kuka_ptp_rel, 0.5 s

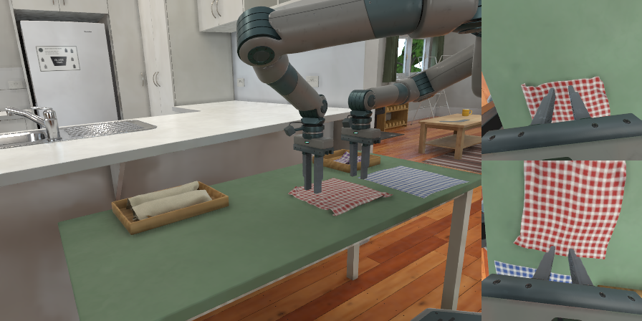R joints 63 8 -93 100 62 -88 4, 463 71 51, 0 0 -100, 100 -1 0, 33. L joints 85 52 -123 119 68 -60 -16, 463 295 52, -1 0 -100, 100 -1 -1, 33. Torso joints 738. Base. Camera -260 1013 413, 82 -51 -25, -54 -84 -5

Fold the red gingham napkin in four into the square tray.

R: PTP_REL {A1 0.02, A2 0.20, A3 0.13, A4 -0.53, A5 0.07, A6 0.22, A7 -0.71}
L: PTP_REL {A1 -0.07, A2 -0.16, A3 0.19, A4 -0.89, A5 0.53, A6 0.17, A7 -0.83}
